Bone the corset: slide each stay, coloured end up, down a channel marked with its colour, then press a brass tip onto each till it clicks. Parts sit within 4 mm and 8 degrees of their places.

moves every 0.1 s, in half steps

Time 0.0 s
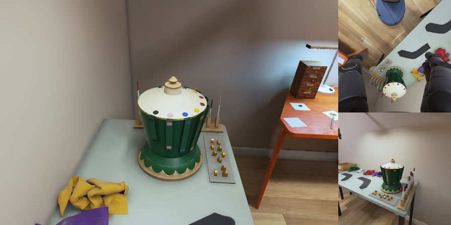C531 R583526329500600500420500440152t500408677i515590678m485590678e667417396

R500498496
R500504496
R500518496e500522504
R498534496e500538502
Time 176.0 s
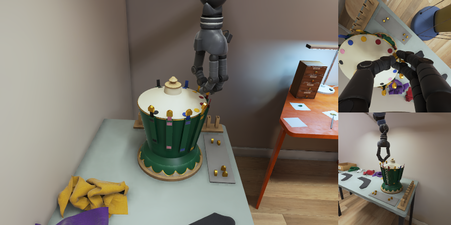C531 R529574410504600498553496416000t500493674i515512678m485501674e613456468

hold
hold
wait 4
R510504498504498500500
R520512501508498500500
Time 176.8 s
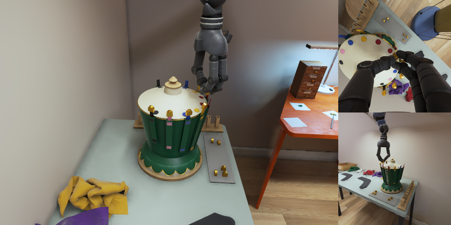C531 R530575410504600499554497416000t500493674i515512678m485501674e613456468

R520518501512498501500e492494492
R514520501512500501500t500528483i500465479e487496487
R508518498e488502491
R502514498502500498500
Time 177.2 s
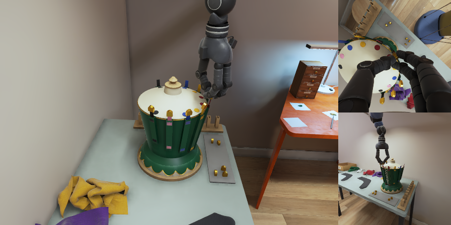C531 R533579411504600506554503416000t500493674i515512678m485500674e612455466

R498510498
R498510498
R498508498
R500508498
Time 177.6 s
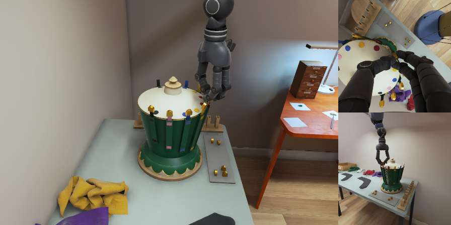C531 R533581411505600506554502416000t500493674i515512678m485500674e610456466

hold
hold
hold
R498508496502500504500
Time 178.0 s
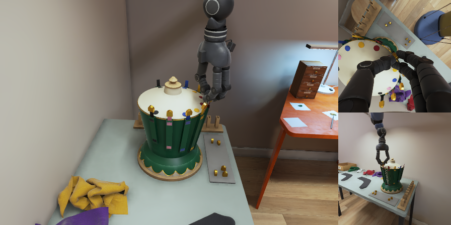C531 R533581411505600506554502416000t500493674i515512677m485500674e610456466

R498512496502500508500
R498516496
R500518498t500527484i500464479
Rt500532479i500470485
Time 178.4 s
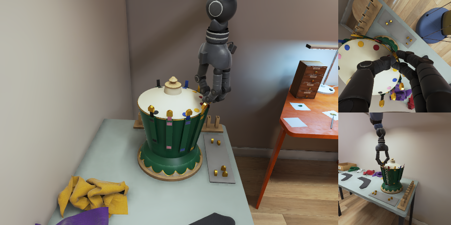C531 R533583411501600507554505416000t500493674i515512677m485500674e610457467

hold
hold
hold
R502504496500484504500t500516491i500483493m500490494
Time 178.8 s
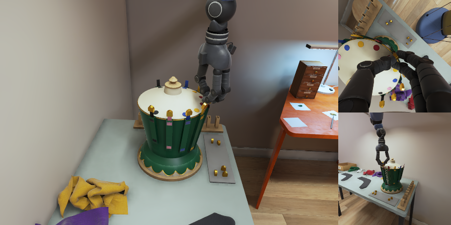C531 R532583411502600507554505416000t500494674i515512678m485501674e611457467

R504498496498470504500t500499500i500499500m500499500
R504498496500472502500t500498500i500501500m500501500
R502494496500484502500t500498500i500502500m500502500
R504480494500492502500t500498500i500503500m500504500
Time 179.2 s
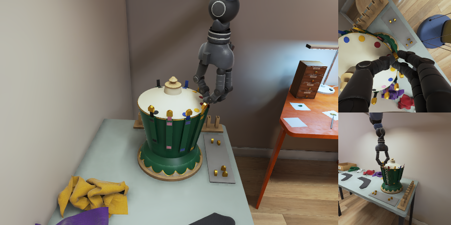C531 R533583411499600506567505426000t500491674i515515678m485502675e613456468

R508462494t500495500i500504499m500509501
R518450499500498500500t500494501i500504499m500511502e528470499
R530452507500496498500t500494502i500502500m500510503
R545470526500488498500t500496502i500499500m500507502
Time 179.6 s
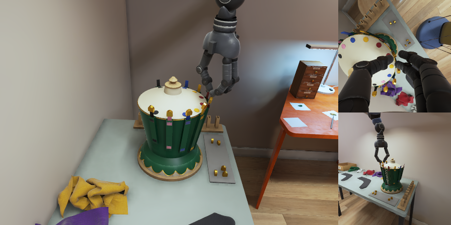C531 R536574412498600506569505428008t500485675i515519678m485512676e619450469

R558498543500480498500t500497501
R561536555498468498500i500498500
R557566559498456498500e550538550
R547592558498446496500e536550550
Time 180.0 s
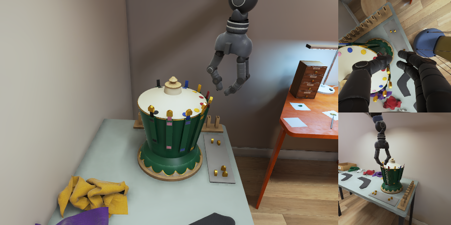C531 R548580423498600504584504445012t500482676i515517678m485516678e631454478

R541604554498444496500m500501500e526560547
R534614550498444498500e516568545
R528616543498442498500
R520618533498442500500
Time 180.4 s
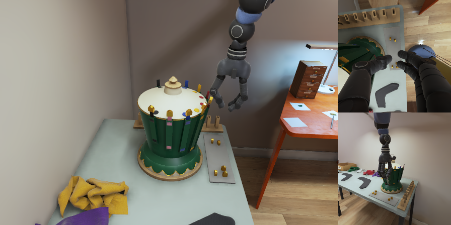C531 R556604434500600502599500484012t500482676i515517678m485517678e634467487

R511620523498446500500e483576525
R503616512500454500500e471570517
R498602502500464502500e471568513
R496586498500478502500e485588523
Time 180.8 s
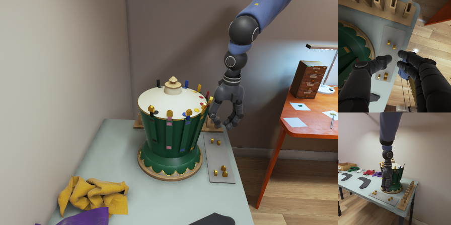C531 R557628437500600500598500518012t500482676i515517678m485517678e628481491

R498568498500488502500e495588524
R502546498e499560516
R500528498
hold
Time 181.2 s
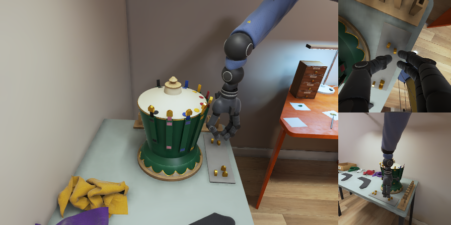C531 R557640438500600500597500523012t500482676i515517678m485517678e627494494

R500502496
hold
hold
hold
hold
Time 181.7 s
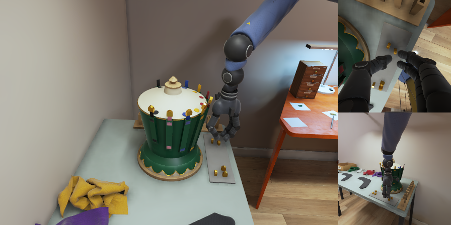C531 R557640437499600500597501523012t500482676i515517678m485517678e627494494

hold
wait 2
R502510498500500498500e506532510
R502522498e509554516
R504530500e507554514
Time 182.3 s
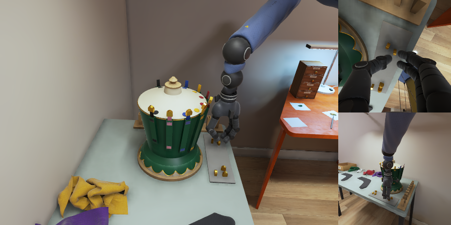C531 R557644437500600499597500523012t500482676i515517678m485517678e628500495

R500528500
R500522498
R500514496
R500504496
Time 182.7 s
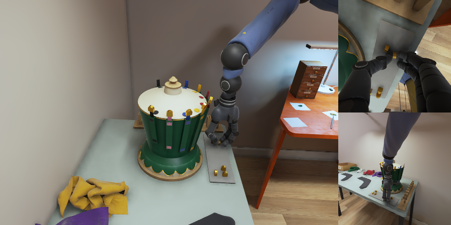C531 R557648438500600500597500523012t500482676i515517678m485517678e627505496

hold
Rt500503500i500496500m500497500
Rt500504500m500496500
Ri500495500
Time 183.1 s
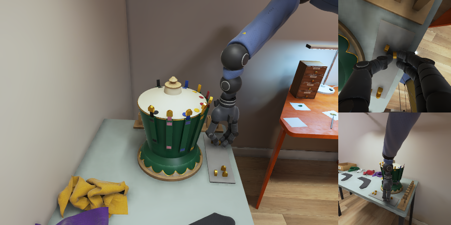C531 R557648438500600500597500523007t500485676i515514678m485514678e627505496

Rt500504500i500495500m500496500
Rt500504500i500495500m500496500
Rt500499500i500499500m500496500
Rm500496500
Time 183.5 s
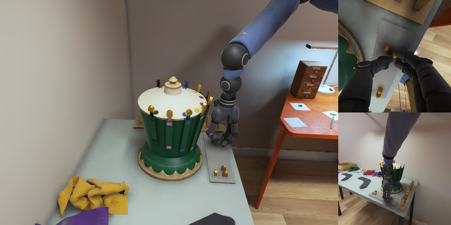C531 R557648437500600500597500523002t500486677i515512679m485510678e627505496

Rt500501500i500498499m500499500
Rt500515494i500488495m500491496
Rt500529485i500478489m500481490
Rt500536477i500470483m500474485
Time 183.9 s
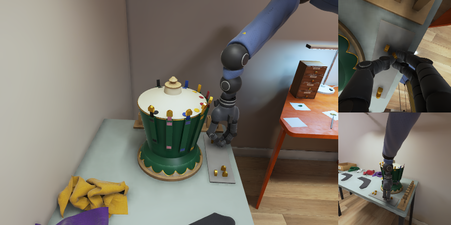C531 R557648438500600500597500523000t500492675i515511678m485502674e627505496

Rt500532479i500468483m500480488
Rt500530480i500467482
Rt500530481
hold
R500494498
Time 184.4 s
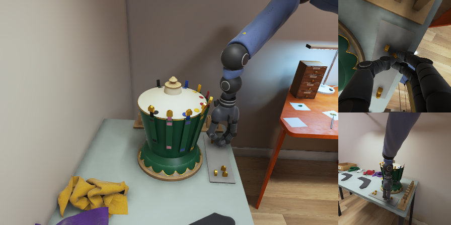C531 R557648438500600500597500523000t500493674i515512678m485500673e627505496

R500478498
R500456498
R500424496500504500500
R498398494500510500500e522436495
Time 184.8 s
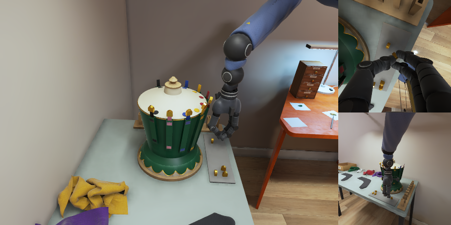C531 R557637437500600500598500521000t500493674i515512678m485500673e629500496

R494376494500520498500e522424491
R490364494500530498500e523422487
R486360491500538496500e523424487
R485362487500540496500e517428483
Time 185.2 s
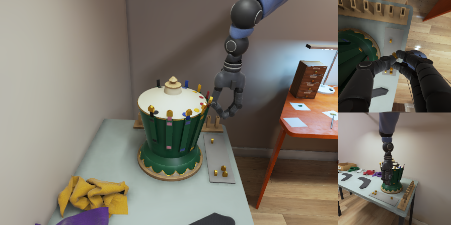C531 R555610436501600500600499499000t500493674i515512678m485500673e635483494

R479364485500542496500e511430479
R471364481500542496500t500529482i500466481e501430472
R459370476500542496500e488436465
R449378470502540498500e474434457
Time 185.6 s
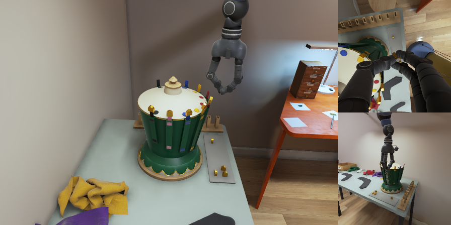C531 R548583433502600500595498469000t500493674i515511678m485500673e635468488

R440402461502534498500e463416438
R436428457500528498500e454404420
R438466459500518498500e449438433
R446496465500510500500e448486461
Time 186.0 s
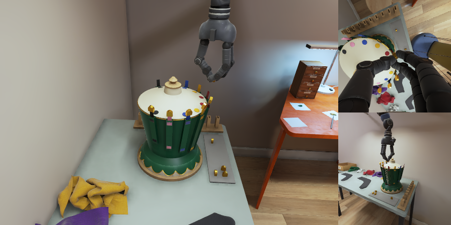C531 R535571425503600500588497453000t500493674i515511678m485500673e626451473

R465518478500504500500
R484520491
R498512496
hold
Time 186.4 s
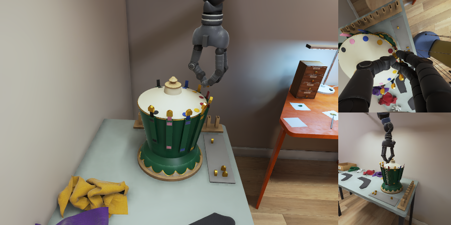C531 R532574423504600500588497452000t500493674i515511678m485500673e621453471

hold
hold
Rt500528483i500465480
hold
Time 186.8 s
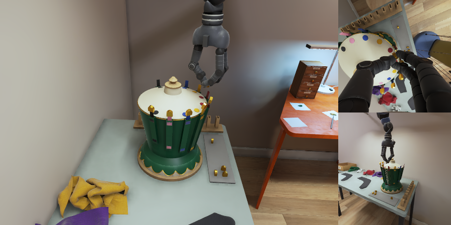C531 R532574423503600500588497452000t500493674i515511678m485500673e621453471

hold
R500498496
R500498496
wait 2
R508504504502502500500
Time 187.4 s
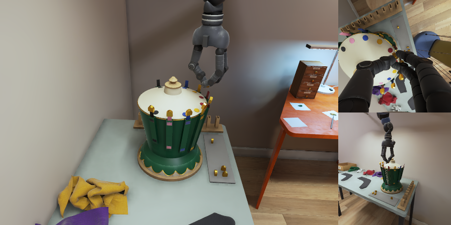C531 R532574423503600500588497452000t500492674i515511678m485500673e621453471

R516512511
R517518511
R512518509
R504516502502502500500
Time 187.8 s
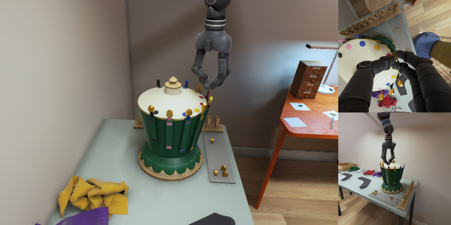C531 R535578426503600501587497451000t500492674i515511678m485500673e622455474

R500512496
R498510494
R498508496
R498508498i500464479m500482490
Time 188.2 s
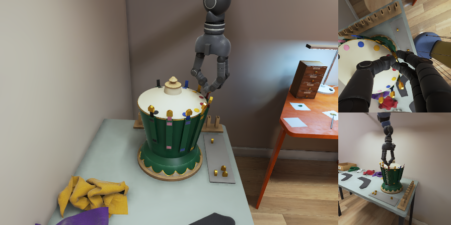C531 R534581426503600501587498451000t500493674i515511678m485500673e621456474

R500508498
hold
hold
R498510496
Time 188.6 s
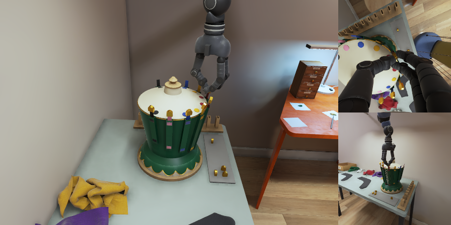C531 R534581426503600501587498451000t500493674i515511678m485500674e621457474

R498514498
R498516498
R498518498t500527484i500464479
Rt500531480i500469484
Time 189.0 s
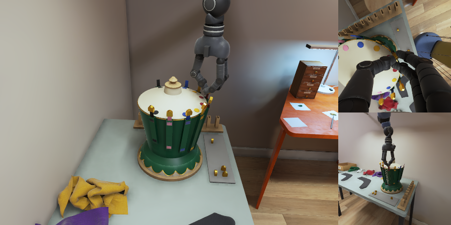C531 R534582426503600502587498451000t500493674i515511678m485500674e620457474

hold
hold
R504506496498482504500t500516492i500483493m500491495e517502511
R506498496496466508500t500499500i500499500m500499500
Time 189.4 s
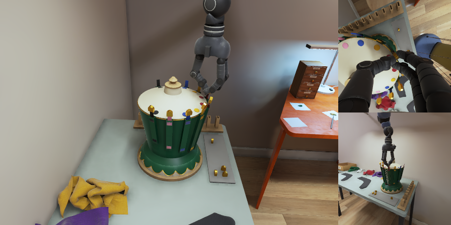C531 R534582426503600501589498454000t500494673i515513678m485501674e620457474

R508496498498468506500t500498501i500501500m500501500
R506494496498482504500t500497500i500501499m500502500
R504480496500492502500t500497500i500502499m500504500
R508464498i500502499m500504500
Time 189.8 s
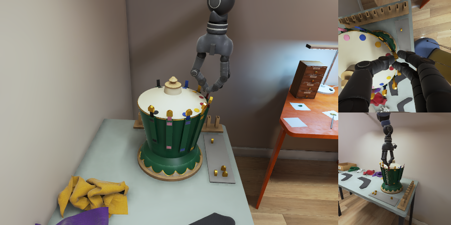C531 R535580426499600500595501469000t500489674i515516678m485504674e624456475

R518452503t500499500i500502500
R527452511m500503500e540476506
R543472522500502500500t500497501m500507502e547486516
R552496535t500495502m500509503e555502529
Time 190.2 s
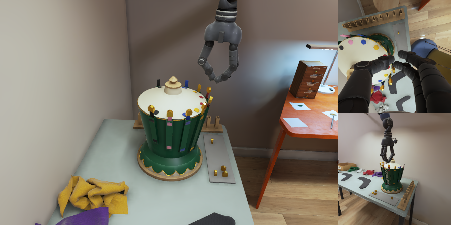C531 R542572430499600500595501468003t500487674i515517678m485509675e633451477

R554536541500504498500t500494502m500508503e546526538
R548566540500506498500m500506503e530544539
R534594534500508498500e512560541
R525612529500508500500m500502501e496570538
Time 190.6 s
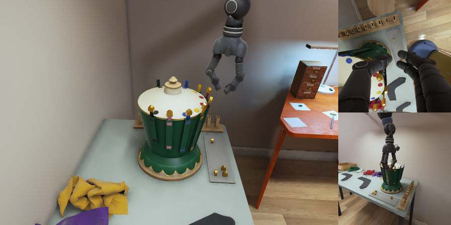C531 R551588438500600500593500464011t500483676i515517678m485516678e639458484

R517622523500508500500t500499501e486576535
R511622519500508500500e480580531
R505622512502508500500e471582525
R498622504502508500500e463582518
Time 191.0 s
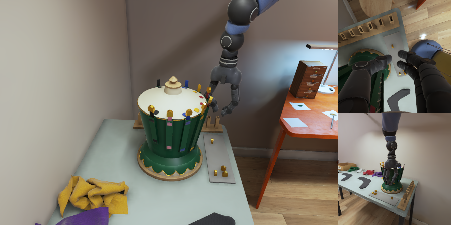C531 R553614442501600500591499459013t500482677i515517678m485517678e635474490

R488612495502508502500e455578510
R483600489500506502500e456570504
R484582489e464562502
R492564490
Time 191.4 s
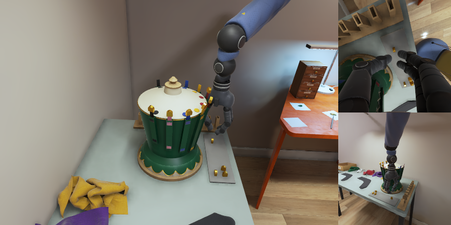C531 R550635441501600500590499456013t500482677i515517678m485517678e625488491

R498542494
R500526496
R500512498
hold
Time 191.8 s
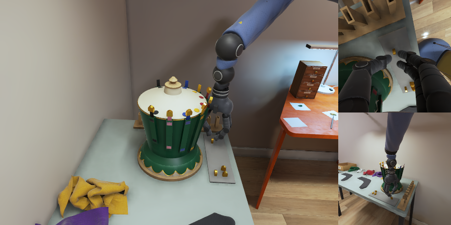C531 R550640441500600500590500456013t500482677i515517678m485517678e623493492

hold
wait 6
R500510496
R498522496
R500530496
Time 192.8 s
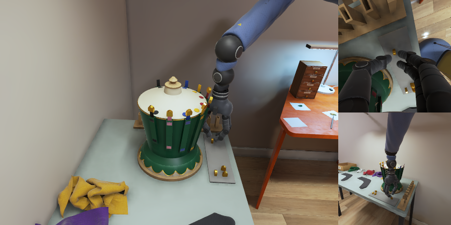C531 R549643441500600500590500456013t500482677i515517678m485517678e623495492

R500528498
R500520498502502500500
R500512496
R500506496
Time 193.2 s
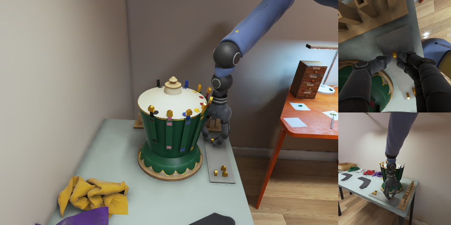C531 R549647441500600500589500455013t500482677i515517678m485517678e621499492

hold
hold
Rt500505500i500496500m500495500
Rt500506500i500495500
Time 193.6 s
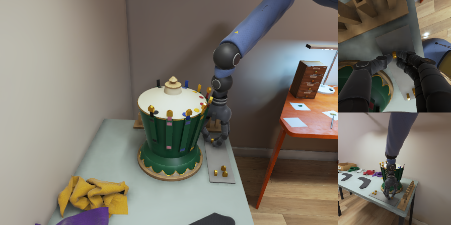C531 R549648441500600500589500455011t500482677i515517678m485516678e621499492

Rt500506500i500495500m500495500
Rt500506500i500494500m500494500
Rt500503500i500498500m500494500
Rt500507497i500494498m500495498
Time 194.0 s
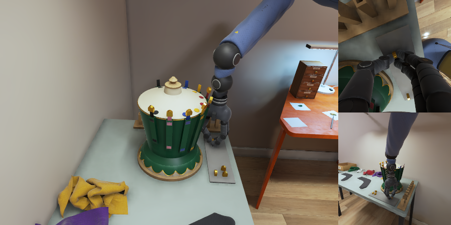C531 R549648441500600500589500455000t500488677i515512679m485508678e621499492

Rt500521488i500483491m500486492
Rt500533479i500472485m500478486
Rt500533478i500469483m500477487
R502494498i500468482
